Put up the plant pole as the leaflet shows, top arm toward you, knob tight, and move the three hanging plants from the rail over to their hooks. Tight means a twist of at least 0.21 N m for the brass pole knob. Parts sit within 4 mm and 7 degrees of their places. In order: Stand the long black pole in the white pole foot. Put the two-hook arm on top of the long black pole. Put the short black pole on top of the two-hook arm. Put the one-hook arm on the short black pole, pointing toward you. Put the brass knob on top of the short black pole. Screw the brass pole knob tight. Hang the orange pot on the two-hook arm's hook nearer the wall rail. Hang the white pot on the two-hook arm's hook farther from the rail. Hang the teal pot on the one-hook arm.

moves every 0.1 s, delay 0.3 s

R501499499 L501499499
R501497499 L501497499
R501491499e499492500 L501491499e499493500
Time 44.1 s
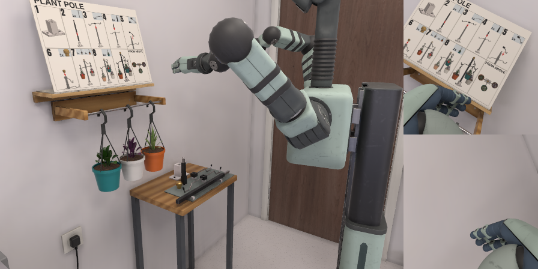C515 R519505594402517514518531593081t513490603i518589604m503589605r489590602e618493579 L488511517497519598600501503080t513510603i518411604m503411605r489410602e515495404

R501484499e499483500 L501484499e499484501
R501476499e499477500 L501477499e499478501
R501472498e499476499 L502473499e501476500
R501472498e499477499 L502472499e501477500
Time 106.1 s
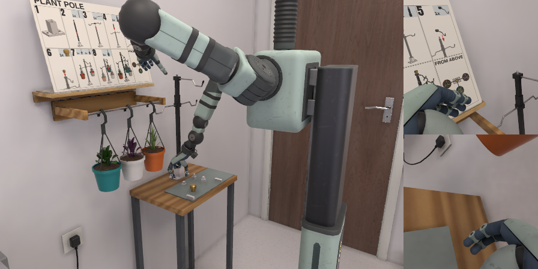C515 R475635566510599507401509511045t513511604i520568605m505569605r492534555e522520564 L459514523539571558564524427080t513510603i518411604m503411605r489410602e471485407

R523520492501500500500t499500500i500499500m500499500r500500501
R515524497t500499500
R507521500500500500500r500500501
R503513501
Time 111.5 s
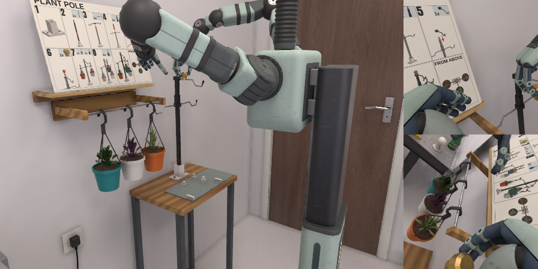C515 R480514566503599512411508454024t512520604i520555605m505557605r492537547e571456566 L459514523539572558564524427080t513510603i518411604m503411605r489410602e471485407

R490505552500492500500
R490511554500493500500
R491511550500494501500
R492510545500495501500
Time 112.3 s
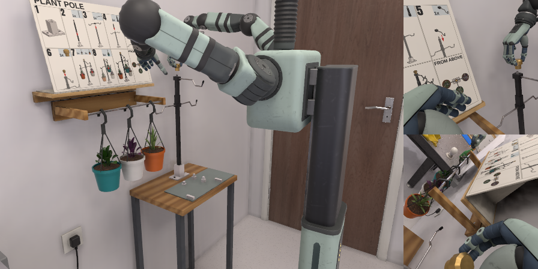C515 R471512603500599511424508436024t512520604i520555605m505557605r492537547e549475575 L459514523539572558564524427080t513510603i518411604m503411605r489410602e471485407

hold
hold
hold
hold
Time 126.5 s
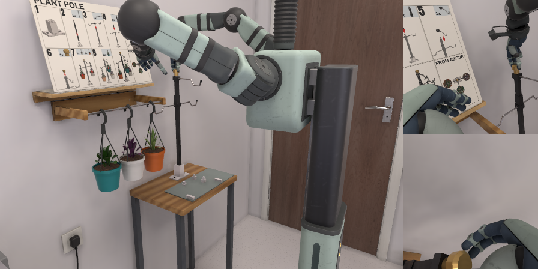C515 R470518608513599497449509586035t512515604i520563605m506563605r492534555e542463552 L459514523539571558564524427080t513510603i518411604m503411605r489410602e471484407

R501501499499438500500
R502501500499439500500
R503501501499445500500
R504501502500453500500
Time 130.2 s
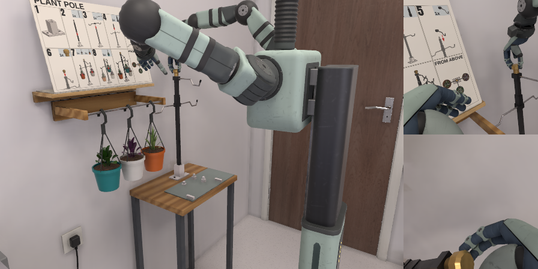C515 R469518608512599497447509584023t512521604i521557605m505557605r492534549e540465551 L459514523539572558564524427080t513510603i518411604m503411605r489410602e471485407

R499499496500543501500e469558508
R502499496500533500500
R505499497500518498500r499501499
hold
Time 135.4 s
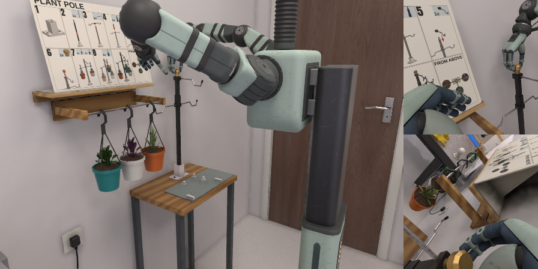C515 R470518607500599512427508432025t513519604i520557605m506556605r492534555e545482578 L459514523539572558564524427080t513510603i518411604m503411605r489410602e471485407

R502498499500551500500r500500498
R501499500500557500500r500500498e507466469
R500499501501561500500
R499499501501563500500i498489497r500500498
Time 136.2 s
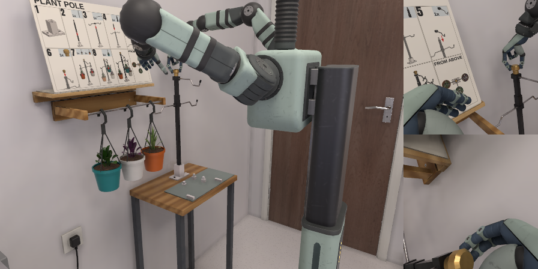C515 R469518608512599504411509544023t512522604i521558605m505556604r492534550e548461558 L459514523539572558564524427080t513510603i518411604m503411605r489410602e471484407

R502499501500557500500
R499499498500550501500
R499499497500544501500r500501499e468562510
R502499495500533499500
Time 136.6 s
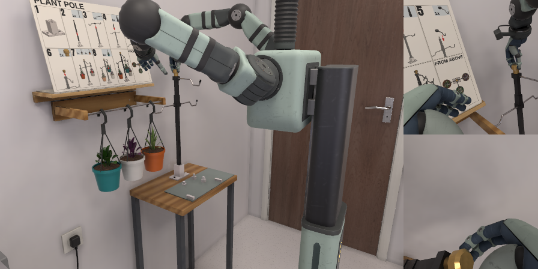C515 R470518609511599494476509597023t512522604i521558605m505556605r492535548e529474547 L459514523539572558564524427080t513510603i518411604m503411605r489410602e471484407

R506499496500517498500
R506499497500505499500
hold
Rt504518495i498489497
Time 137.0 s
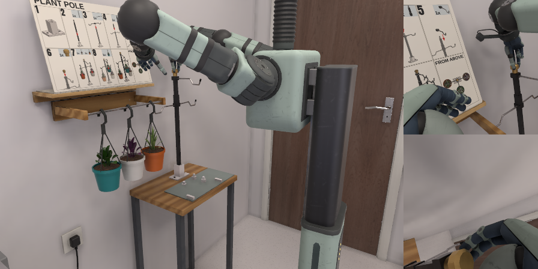C515 R468518608505599489530509595023t512522604i521558605m505556605r492536547e521492551 L458514523539572558564524427080t513510603i518411604m503411605r489410602e471485407

hold
hold
R505498500
R506498500
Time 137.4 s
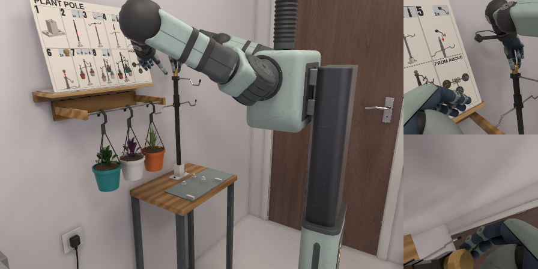C515 R468518608506599489531508595023t512522604i520558605m505556605r492536547e521492551 L459514523539571558564524427080t513510603i518411604m503411605r489410602e471485407

hold
hold
Rt503516495i498489497m500494498
Rt502507498i499495499m500497499
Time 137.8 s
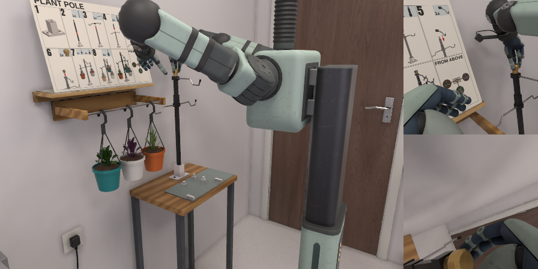C515 R469518608506599489531509595023t512522604i520558605m505556605r492536547e521491551 L459514523539572558564524427080t513510603i518411604m503411605r489410602e471485407

Rt500499500i500501500m500501500
hold
Ri500501500m500501500
Rt500499500i500501500m500501500
Ri500502500m500502500
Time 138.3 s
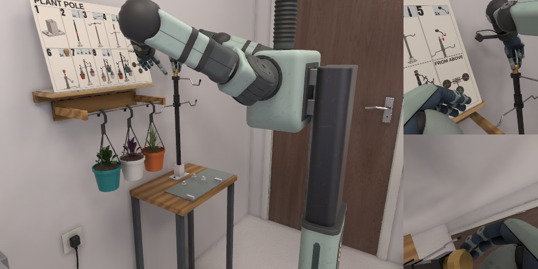C515 R469518608506599489531509595026t512520604i520559606m505557605r492536547e521491551 L459514523539572558564524427080t513510603i518411604m503411605r489410602e471485407

Rt500494500i500505500m500505500r500499501
Rt500495500i500504500m500505500r500499504
Rt500497500i500502500r500499505
Rr500500506
R503500500500488501500r500499505
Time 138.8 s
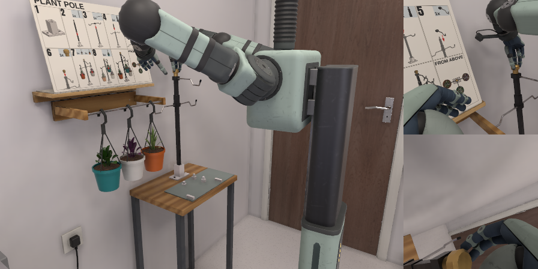C515 R469518608506599489531509595032t512517604i520563606m505561605r492535547e521491551 L459514523539571558564524427080t513510603i518411604m503411605r489410602e471485407

R503500500500472501500
R504499499500462500500r500499502
R505500499500455499500
R504500499500447500500
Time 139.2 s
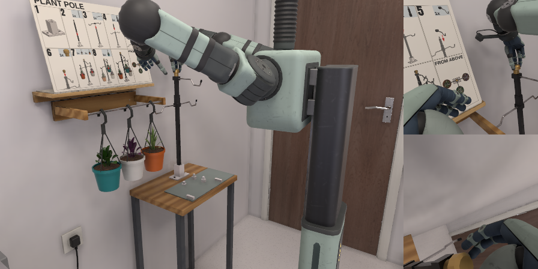C515 R469518608506599489520509598036t512515604i520564606m505563605r492534554e522485547 L459514523539572558564524427080t513510603i518411604m503411605r489410602e471485407

R502499498500441501500
R501500498500439501500
R500500499499439501500
R500501499499438501500
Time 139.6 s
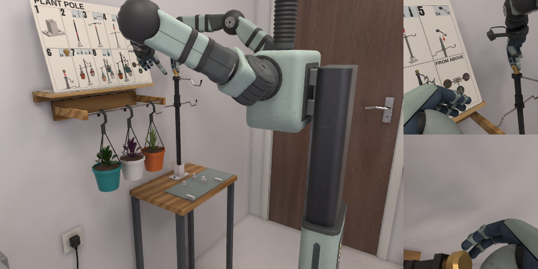C515 R470518608512599496454509588036t512515604i520564606m505563605r492534555e541465553 L459514523539571558564524427080t513510603i518411604m503411605r489410602e471484407

R500501499499438501500
R502501500500438500500
R503501500500443500500
R503501501500450500500
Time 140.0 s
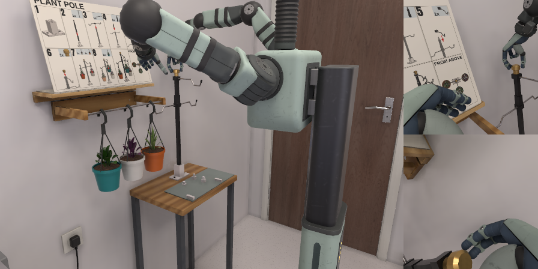C515 R469517607510599507403508521036t512515604i520564606m505563605r492533555e553464567 L459514523539572558564524427080t513510603i518411604m503411605r489410602e471485407

R503502501500456499500
R504502500500470499500
R504502499499487499500
R503499498499497500500
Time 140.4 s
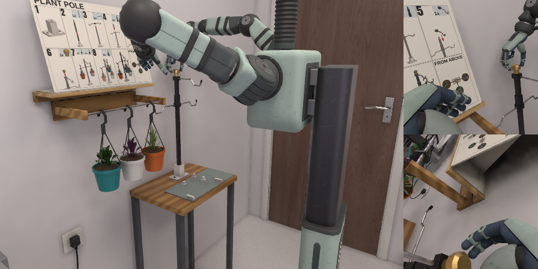C515 R469517608502599513416508447036t512515604i520564606m505563605r492533555e547479577 L459514523539572558564524427080t513510603i518411604m503411605r489410602e471485407

R503499497500500500500
hold
hold
hold
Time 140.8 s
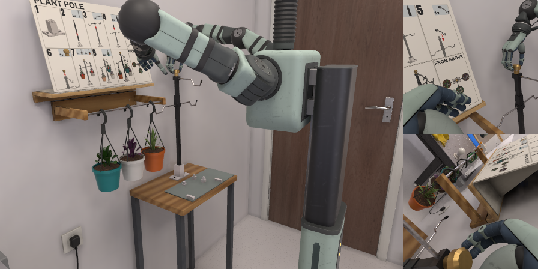C515 R469518608500599512428508431036t512515604i520564606m505563605r492533555e544484578 L459514523539572558564524427080t513510603i518411604m503411605r489410602e471485407

hold
hold
R501501498
hold
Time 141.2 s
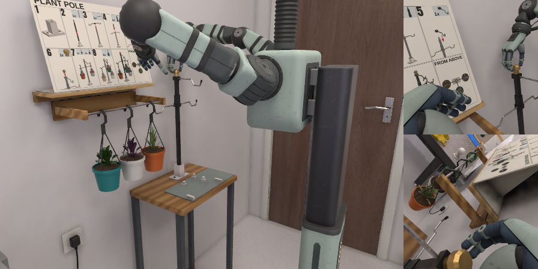C515 R469518608500599512428509432036t512515604i520564606m505563605r492533555e544484578 L459514523539572558564524427080t513510603i518411604m503411605r489410602e471485407

hold
hold
R504500498t500502500i499496499m501498500
R505500498t500506500i499494499m501495500
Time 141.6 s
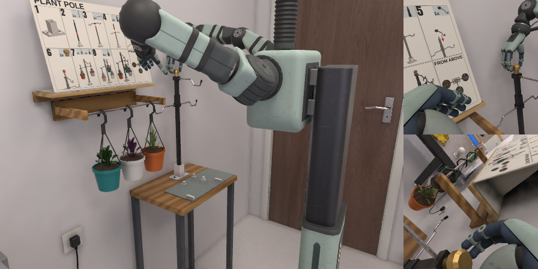C515 R469518608500599512428509432036t512515604i520564606m505563605r492533555e544484578 L459514523539572558564524427080t513510603i518411604m503411605r489410602e471485407

R505499498t500509500i500494500m500492500
Rt500505500i500496500m500496500
Rt500499500i500498500m500495500
Rt501506498i499498499m500498499
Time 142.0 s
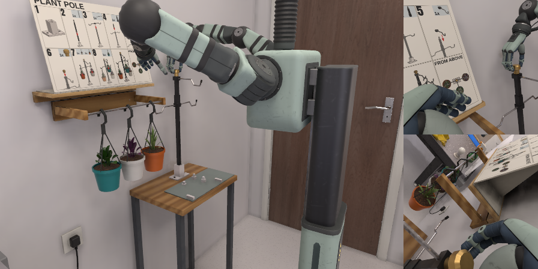C515 R470518607500599512428509432027t512519605i520559605m506559605r492533555e545483578 L459514523539572558564524427080t513510603i518411604m503411605r489410602e471485407

Rt501514496i499495498m500495498r500500498
R502500498500503500500t502521494i499492498m499494497
R501499498500520500500t502518495m499493497r500500497
R501499499500539500500i499491498m500492497
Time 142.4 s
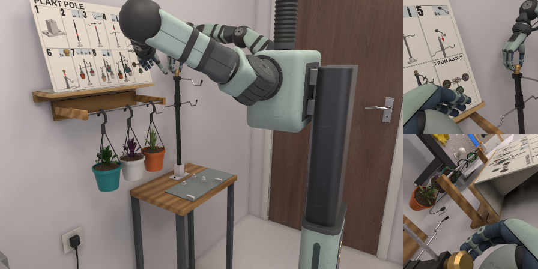C515 R470518607500599512428509432025t513520604i520558605m505557605r492534555e545483578 L459514523539572558564524427080t513510603i518411604m503411605r489410602e471485407

R501499499500552500500r500500498
R501499500501558500500r500500498
R500499501501561500500r500500498
R499499501501562500500
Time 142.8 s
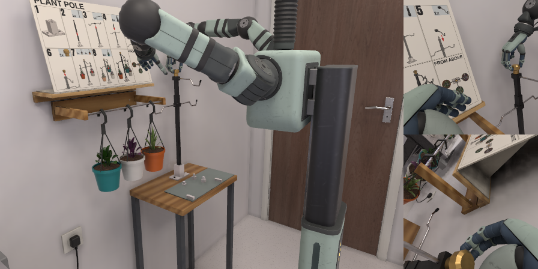C515 R469518607506599510405508471023t512522604i520558605m505557605r492534552e552470572 L459514523539572558564524427080t513510603i518411604m503411605r489410602e471485407

R499499501501563500500r500500498
R500499501501563499500
R501499501501562499500
R502499501501560500500r500501499
